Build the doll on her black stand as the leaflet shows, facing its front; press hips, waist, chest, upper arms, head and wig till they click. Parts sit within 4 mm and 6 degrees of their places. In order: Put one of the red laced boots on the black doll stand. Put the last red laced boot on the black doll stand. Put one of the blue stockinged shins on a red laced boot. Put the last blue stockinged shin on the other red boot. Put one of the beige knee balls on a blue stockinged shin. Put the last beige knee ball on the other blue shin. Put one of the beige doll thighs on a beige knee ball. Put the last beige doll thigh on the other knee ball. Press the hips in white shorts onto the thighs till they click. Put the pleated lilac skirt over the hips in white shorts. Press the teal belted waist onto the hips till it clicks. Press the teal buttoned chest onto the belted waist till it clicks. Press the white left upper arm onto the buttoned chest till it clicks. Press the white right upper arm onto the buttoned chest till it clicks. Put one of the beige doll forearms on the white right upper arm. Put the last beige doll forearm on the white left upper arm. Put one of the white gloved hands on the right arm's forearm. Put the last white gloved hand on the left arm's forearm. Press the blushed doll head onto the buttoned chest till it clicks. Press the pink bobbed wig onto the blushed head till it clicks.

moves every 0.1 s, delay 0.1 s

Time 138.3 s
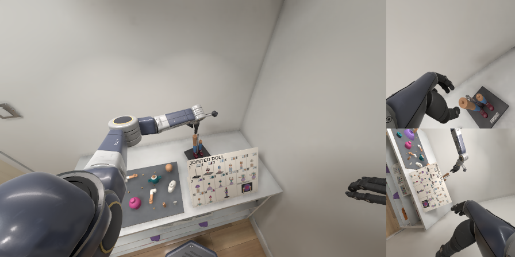C542 R614588270527594521439500579096t515488623i521606624m504606625r487607622l472604602e612596190 L504639399501600501520501402042t515482624i524425625m506425625r490460566l478461560e442577331

hold
hold
L487502495t500501500i500499500m500499500
L475503491
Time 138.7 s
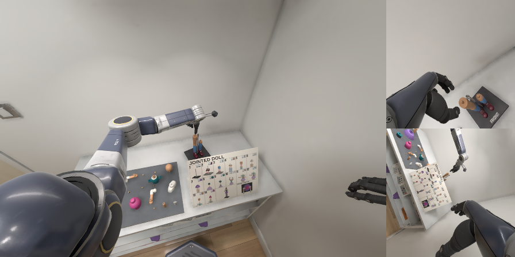C542 R614588270527594521439500579096t515488623i521606624m504606625r487607622l472604602e612596190 L504639399501600501520501402042t515482624i524425625m506425625r490460566l478461560e439578331

L464506487500498500500
L456508484500495500500e465506486
L452510483500492500500e465505484
L451511483500491500500e466505482
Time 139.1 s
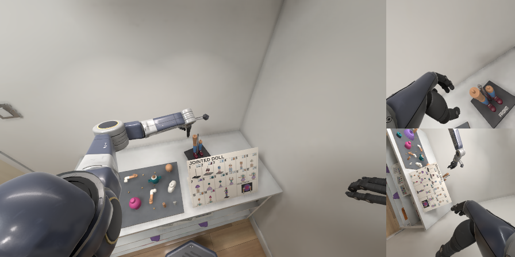C542 R614588270527594521439500579096t515488623i521606624m504606625r487607622l472604602e612596190 L487642394500600501526501403043t515482624i524424625m506424625r490460566l478461560e424581325

L451512482499491500500e468506480
L451512482499490500500e470507478
L451512482500490500500e472507476
L451512482500490500500e473507474
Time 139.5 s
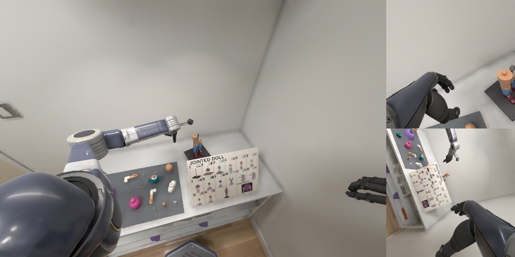C542 R614588270527594521439500579096t515488623i521606624m504606625r487607622l472604602e613596190 L465648386500600501540501408043t515483624i524424625m506424625r490460566l478461560e410583315

L451512483499490500500e476506474
L451512483499490500500e478504474
L451512483500490500500e479503473
L452513482500490501500e481503473
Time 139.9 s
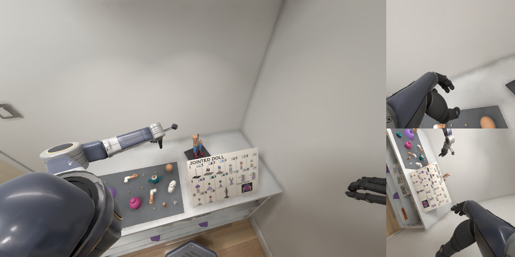C542 R614588270527594521439500579096t515488623i521606624m504606625r487607622l472604602e613596191 L443654379501600501553500415043t515483624i524424625m506424625r490460566l478461560e399586302

L452512482500490501500e483503473
L452512482500490500500e485503472
L451512483500490500500e487502473
L451512483500490500500e489502474
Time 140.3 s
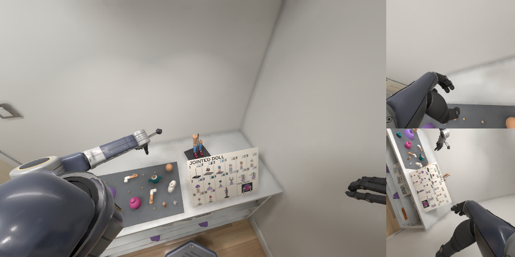C542 R614588270527594521439500579096t515488623i521606624m504606625r487607622l472604602e613596191 L422659372500600501566500425043t515483624i524424625m506424625r490460566l478461560e392587290

L451513482499490500500e491502475
L452512482499490500500e492502476
L452512483500490500500e494502478
L452513483500490500500e495502480
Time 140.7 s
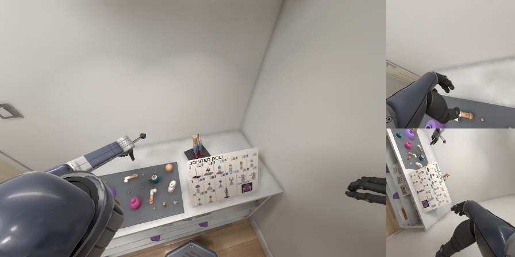C542 R614588270527594521439500579096t515488623i521606624m504606625r487607622l472604602e613596191 L400665365500600500576500436043t515483624i524424625m506424625r490460566l478461560e388588279

L452513482500490500500e497503483
L452513482500490501500e498503484
L451512482500490501500e499503487
L452513483500490500500e500504490
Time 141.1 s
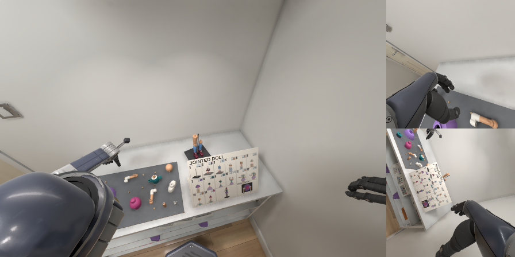C542 R614588270527594521439500579096t515488623i521606624m504606625r487607622l472604602e613596191 L379671358500600500585500448043t515483624i524424625m506424625r490460566l478461560e387589272

L452513483500490500500e500503493
L452513482500491500500e501504495
L453513483501491500500e502505498
L455513484501491501500e502504503
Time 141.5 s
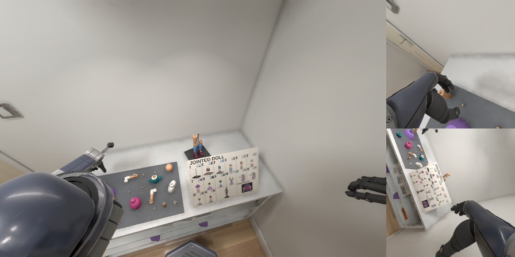C542 R614588271527594521439500579096t515488623i521606624m504606625r487607622l472604602e613596191 L357677351501600500592499461043t515483624i524424625m506424625r490460566l478461560e387591270

L460512485500494501500
L466510487
L474509490
L482507492
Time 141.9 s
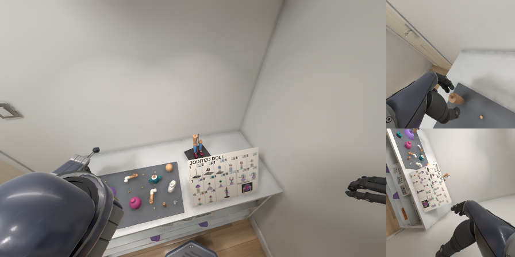C542 R614588271527594521439500579096t515488623i521606624m504606625r487607622l472604602e613596191 L340683345501600500595499468043t515483624i524424625m506424625r490460566l478461560e389593272

L491503496
L497500498
hold
hold
hold
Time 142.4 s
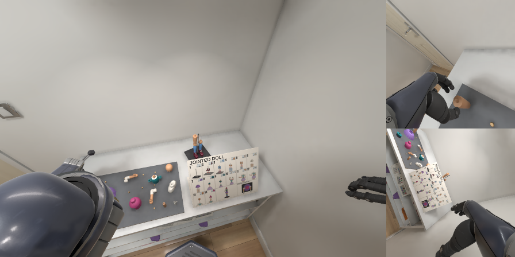C542 R614588271527594521439500579096t515488623i521606624m504606625r487607622l472604602e613596191 L337684344500600500595500468043t515483624i524424625m506424625r490460566l478461560e389594273

hold
hold
L502500499
hold
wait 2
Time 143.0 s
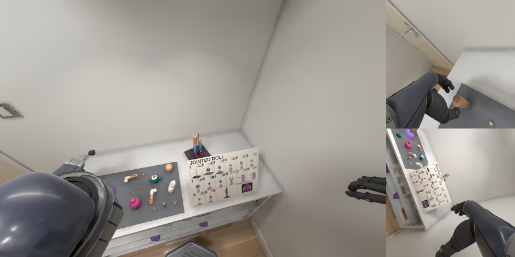C542 R614588271527594521439500579096t515488623i521606624m504606625r487607622l472604602e613596191 L337684344500600500595500468043t515483624i524424625m506424625r490460566l478461560e389594273

L500507499
L501515499
L501518499
L500516500
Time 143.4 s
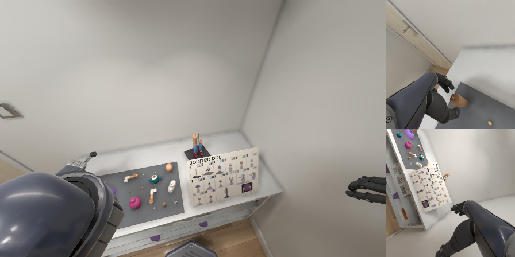C542 R614588271527594521439500579096t515488623i521606624m504606625r487607622l472604602e613596191 L337690344500600500595500468043t515483624i524424625m506424625r490460566l478461560e391597275

L500511499
L500506499
hold
hold
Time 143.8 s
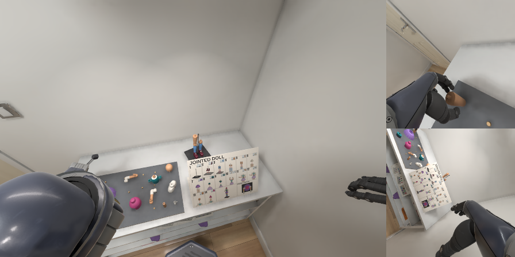C542 R614588271527594521439500579096t515488623i521606624m504606625r487607622l472604602e613596191 L337694344500600500595500468043t515483624i524424625m506424625r490460566l478461560e393599277

L500499499
Lt500495500i500504500m500504500
Li500505500
Lt500495500i500505500m500504500
Lt500496500i500505500m500504500
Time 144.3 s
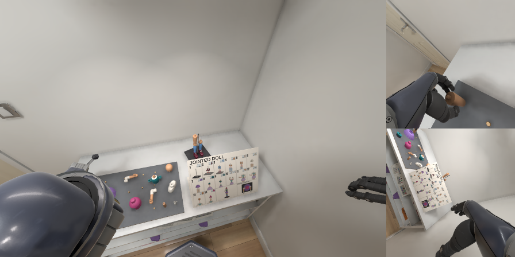C542 R614588271527594521439500579096t515488623i521606624m504606625r487607622l472604602e613596191 L337693344500600500595500468035t515478624i524429625m506428625r490460566l478461560e393599277

Lt500496500i500505500m500504500
Lt500496500i500505500m500504500
Lt500496500i500505500m500504500
Lt500501500i500501500m500504500
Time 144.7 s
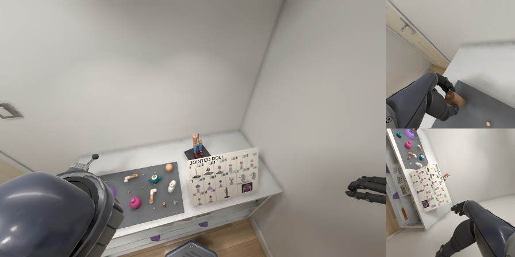C542 R614588271527594521439500579096t515488623i521606624m504606625r487607622l472604602e613596191 L337693344500600500595500468027t515475625i524434626m506432625r490460566l478461560e393599277

Lt500501500m500504500
Lt500495499i499503499m500501500
Lt501486497i499506499m500502499r500500498l501500498
Lt501484496i499507498m500503498r500500497
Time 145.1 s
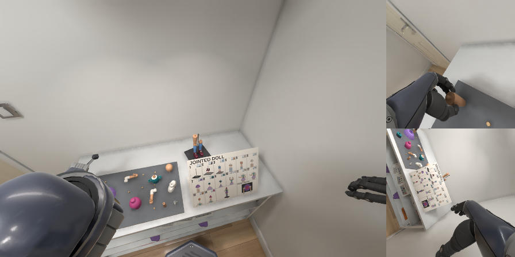C542 R614588271527594521439500579096t515488623i521606624m504606625r487607622l472604602e613596191 L337693344500600500595500468025t515475624i524435625m506433625r490460566l479461559e393599277

L500498499t501486497i499507498m500505498l501500497
L500494499i499508498m500506498r500500497
L500488499r500500497l501500498e494491496
L500483499t501487497i499509498l500500498
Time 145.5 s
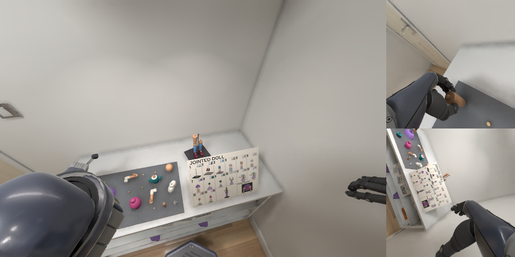C542 R614588270527594521439500579096t515488623i521606624m504606625r487607622l472604602e613596191 L337691344500600500595500468024t515473624i524435626m506433625r490460562l479460556e392597276

L500481498t501486497r500500497l500500498
L500487499m500506498l500500498
L500495499t502485496r500499497l500499498
Ll500499498
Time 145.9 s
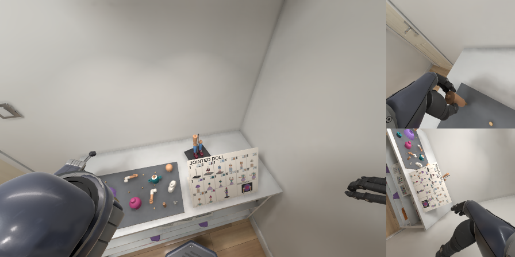C542 R614588271527594521439500579096t515488623i521606624m504606625r487607622l472604602e613596191 L337686344500600500595500468024t515474625i524435626m506434625r490460559l479460553e390595274

Lr500499498l500499498
L502499499t502484496m500507498r500499498
L512495500i498509497l500499499
L524490502i498510497m500507497r500499499l500499499
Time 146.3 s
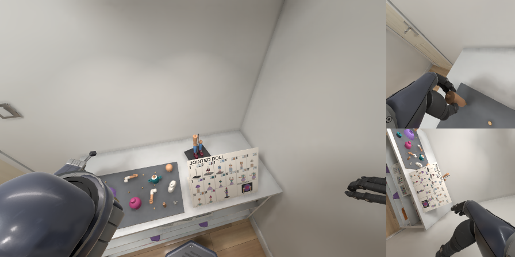C542 R614588270527594521439500579096t515488623i521606624m504606625r487607622l472604602e613596191 L340686344500600500595500468024t515473624i524435626m506434625r490459556l478459551e389594272

L536487504t502483495r499498499e495494490
L545487506m499508497e496494492
L550486506e498498494
L551486507e499499498
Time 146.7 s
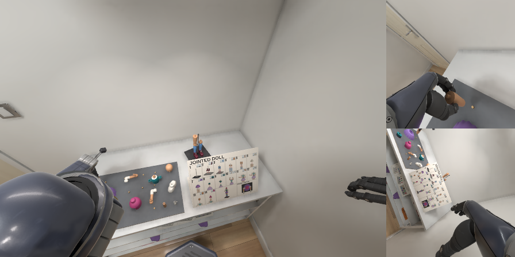C542 R614588271527594521439500579096t515488623i521606624m504606625r487607622l472604602e613596191 L358680347500600500595500468024t515473624i524435626m506434625r490457556l478458551e388592268

L551487508e500500504
L552487508e502502508
L552487508e503503512
L552487508e504503516
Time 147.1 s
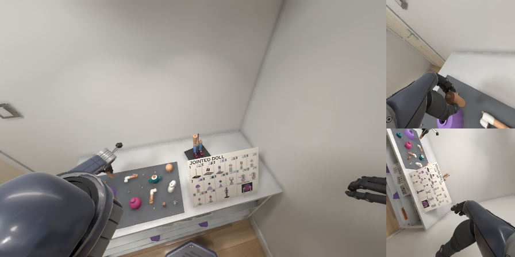C542 R614588271527594521439500579096t515488623i521606624m504606625r487607622l472604602e613596191 L381674350500600500595500468024t515473624i524435626m505434625r489457556l478458551e388593271

L552487508e506505519
L552487509e508506522
L551487509500501499500e510506525
L551487509500503500500e511505526
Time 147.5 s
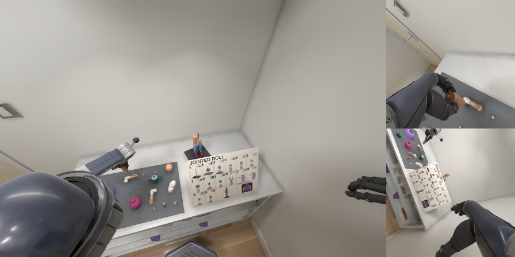C542 R614588270527594521439500579096t515488623i521606624m504606625r487607622l472604602e613596191 L404668354500600500595500467024t515473624i524435626m505434625r489457556l478458551e391595280

L551488510500506500500e512504527
L551488511500508499500e513503528
L551488510499509499500e515502529
L551488510500510500500e517501529
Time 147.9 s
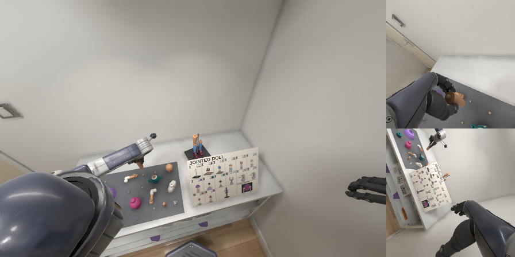C542 R614588270527594521439500579096t515488623i521606624m504606625r487607622l472604602e613596191 L427663359500600500590500457024t515473624i524435626m505434625r489457556l478458551e397596292

L551489511500511500500e520501530
L551489512500511500500e522500530
L550489512500512499500e523498530
L550488513500512499500e525497529
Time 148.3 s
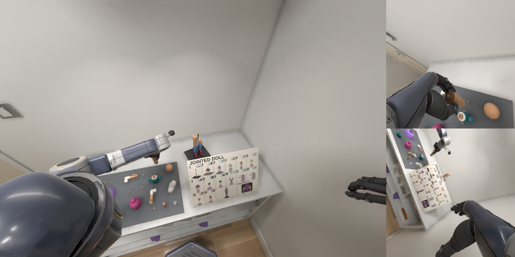C542 R614588270527594521439500579096t515488623i521606624m504606625r487607622l472604602e613596191 L450658364500600500582500442024t515473624i524435626m505434625r489457556l478458551e407596305

L550489514500513500500e527496528
L549489514500514500500e529494527
L549489515500514499500e529493525
L550490516500515499500e530493523
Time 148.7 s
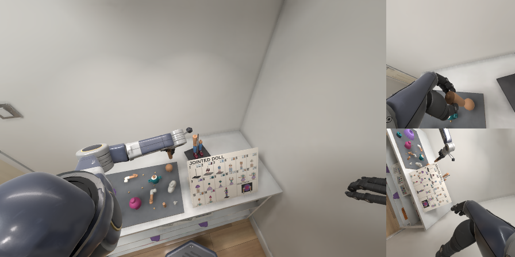C542 R614588270527594521439500579096t515488623i521606624m504606625r487607622l472604602e612596190 L472654370500600499568499427024t515473624i524435626m505434625r489457556l478458551e420594317

L549491517501516499500e531491522
L548491518501517499500
L547491520500517500500
L546492522500518500500
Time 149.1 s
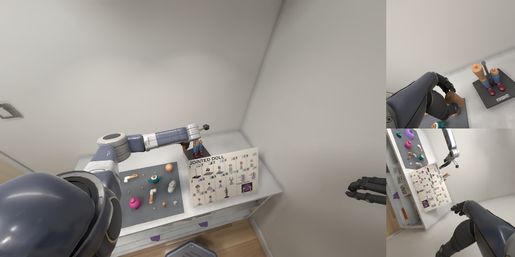C542 R614588270527594521439500579096t515488623i521606624m504606625r487607622l472604602e612596190 L494650379500600499547499412024t515473624i524435626m505434625r489457556l478458551e434590325

L542494524500519499500e529490512
L537496525501519499500e526490510
L531498527501518499500e523492507
L524500529501518499500e521495505
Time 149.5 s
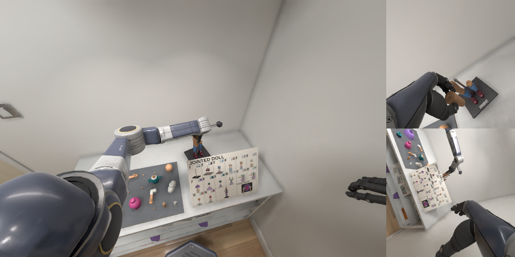C542 R614588270527594521439500579096t515488623i521606624m504606625r487607622l472604602e612596190 L512648390500600498520499402024t515473624i524435626m505434625r489457556l478458551e446586330

L514503529501516499500e516497503
L506506527500514499500
L498506524500511499500
L493506519501508499500
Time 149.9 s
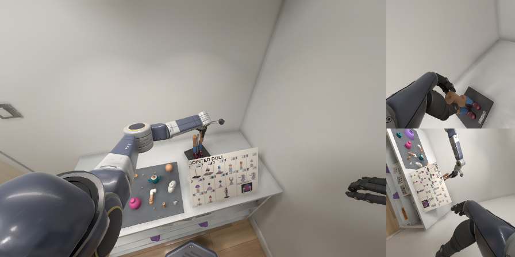C542 R614588270527594521439500579096t515488623i521606624m504606625r487607622l472604602e612596190 L517651402500600498499498400024t515473624i524435626m505434625r489457556l478458551e452585330

L493504510
Li498511497m501507498
hold
hold
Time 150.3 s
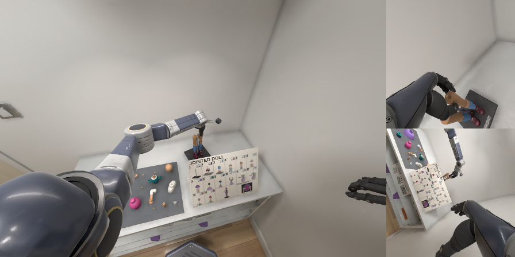C542 R614588270527594521439500579096t515488623i521606624m504606625r487607622l472604602e612596190 L516652404501600499495499400024t515473624i524435626m506434625r489457556l478458551e452586330

hold
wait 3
L498500499
hold
hold
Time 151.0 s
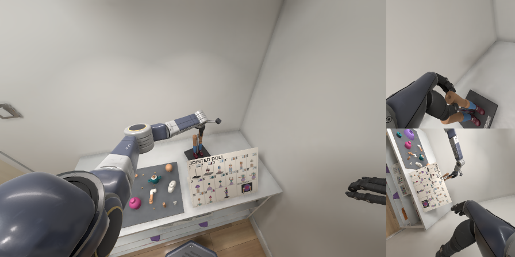C542 R614588270527594521439500579096t515488623i521606624m504606625r487607622l472604602e612596190 L515652404501600499496499400024t515473624i524435626m507434625r489457556l478458551e452586330

hold
L499501500
L498503500500500499500
L499506499
L499508499
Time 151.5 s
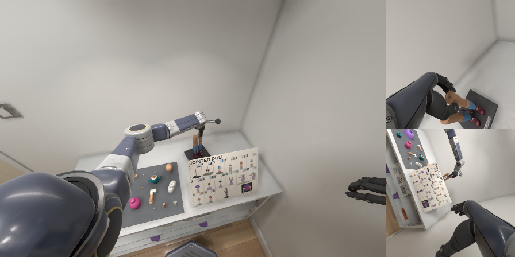C542 R614588270527594521439500579096t515488623i521606624m504606625r487607622l472604602e612596190 L515653405501600499496499400024t515473624i524435626m507434625r489457556l478458551e452587330

L499508499
L499507499
L499504499
hold
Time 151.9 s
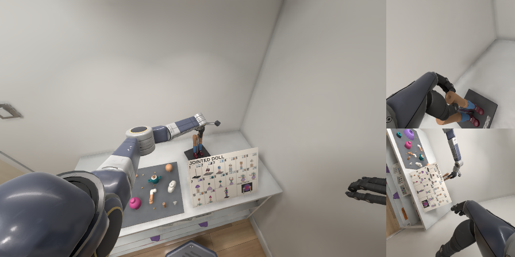C542 R614588270527594521439500579096t515488623i521606624m504606625r487607622l472604602e612596190 L515657405501600499495499400024t515473624i524435626m507434625r489457556l478458551e453588329

hold
Lt501491498i499505499m500504499
Lt500499500i500501500m500501500
Lt500501500i500499500m500498500
Lt500502500i500497500m500497500
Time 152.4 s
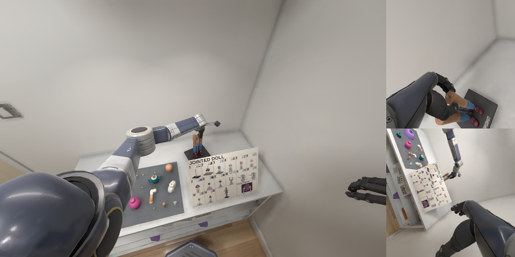C542 R614588270527594521439500579096t515488623i521606624m504606625r487607622l472604602e612596190 L515657405501600499496499400026t515475625i524435626m507433625r489457556l478458551e453588329

Lt500503500i500496500m500496500
Lt500507500i500490500m500492500r500501502l500501501
Lt500506500i500493500m500494500r501503503l501503503
Lt500503500r500502506l500501504
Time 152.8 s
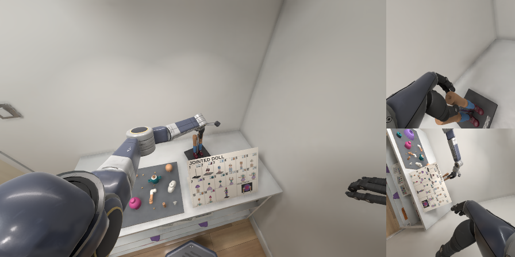C542 R614588270527594521439500579096t515488623i521606624m504606625r487607622l472604602e612596190 L515657405501600499496499400037t515480625i524427626m507427625r490458557l478459551e453588329

Lr500501504l501501503
Ll500499504
L499493498r500500502l501501504
L498481497r500500502l501501504
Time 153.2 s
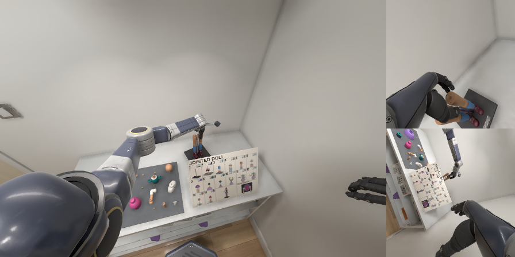C542 R614588270527594521439500579096t515488623i521606624m504606625r487607622l472604602e612596190 L515657405501600499496499400041t515481625i524425626m507425625r490459561l478460556e452588329

L493471492r500500502e484488503
L487467483r500500502e472486501
L480476472r500500502e462493495
L473492463r500500502e459502490
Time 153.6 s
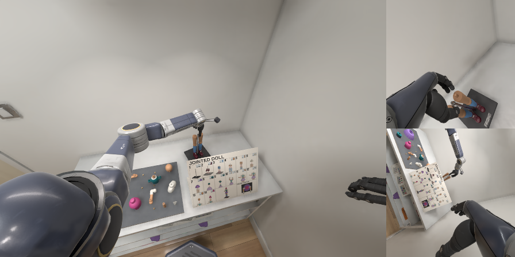C542 R614588270527594521439500579096t515488623i521606624m504606625r487607622l472604602e612596190 L511645399502600500495500400041t515481625i524425626m507425625r490460564l479461559e440584329

L470506459e459510484
L471516459e463513481
L473522461e468515479
L474526462500498500500e473518477
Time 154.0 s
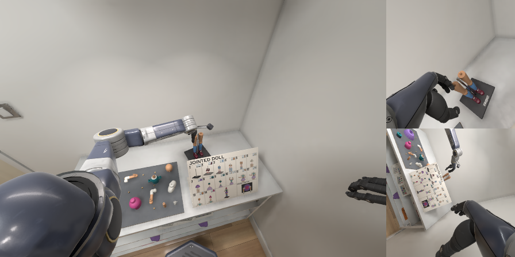C542 R614588270527594521439500579096t515488623i521606624m504606625r487607622l472604602e612596190 L499648383502600500496500400041t515481625i524425626m507425625r490460566l479461559e424589322

L474527463500496500500e477519476
L475529464499495500500e480519476
L476530465499494501500e483519475
L476531466500494501500e485518474
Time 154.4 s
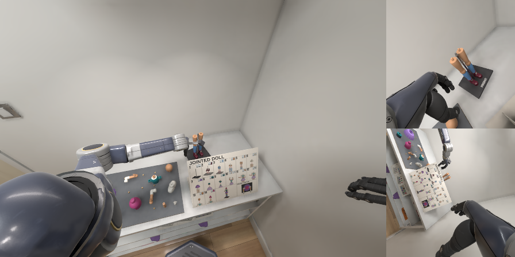C542 R614588270527594521439500579096t515488623i521606624m504606625r487607622l472604602e612596191 L488661367502600500502500400041t515481625i524425626m507425625r490460566l479461559e413597310

L477532466500494500500e486517473
L477532467500493500500e488517472
L477532468500493501500e490516472
L478533469499493501500e492514474
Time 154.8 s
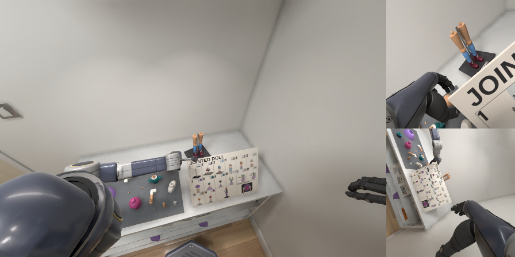C542 R614588270527594521439500579096t515488623i521606624m504606625r487607622l472604602e613596191 L477675353501600500512500401041t515481625i524425626m507425625r490460566l479461559e407605298

L481532471499493500500e495512477
L483528476500493501500e497510481
L486523482500493501500
L491517487500494500500
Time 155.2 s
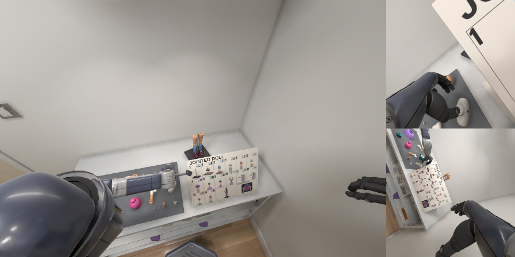C542 R614588270527594521439500579096t515488623i521606624m504606625r487607622l472604602e613596191 L469688341500600500523500403041t515481625i524425626m507425625r490460566l479461559e406610289

L494511492500496500500
hold
hold
hold
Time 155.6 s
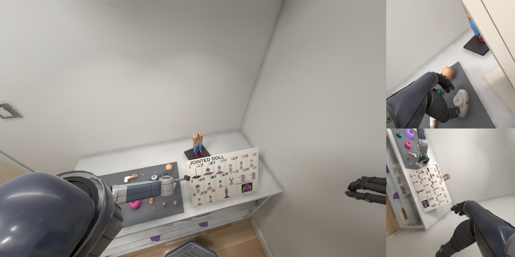C542 R614588270527594521439500579096t515488623i521606624m504606625r487607622l472604602e613596191 L467692339500600500527500404041t515481625i524425626m507425625r490460566l479461559e406611287

hold
hold
L499506499500501500500
L499513499500502500500
L500515499
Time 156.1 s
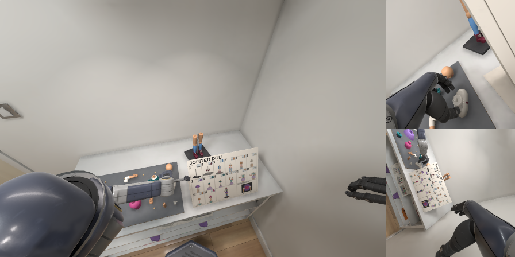C542 R614588270527594521439500579096t515488623i521606624m504606625r487607622l472604602e613596191 L467695339500600500526500403041t515481625i524425626m507425625r490460566l479461559e407612287

L500513499
L500509499
L499505499
L499503499
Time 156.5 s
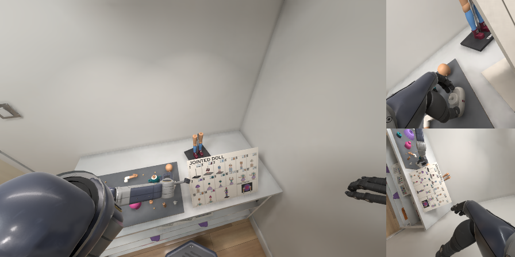C542 R614588270527594521439500579096t515488623i521606624m504606625r487607622l472604602e613596191 L467700339500600500526500403041t515481625i524425626m507425625r490460566l479461559e408614286

hold
hold
Lt500495500i500506500m500505500
Lt500494500i500507500
Lt500494500i499507500m500505500
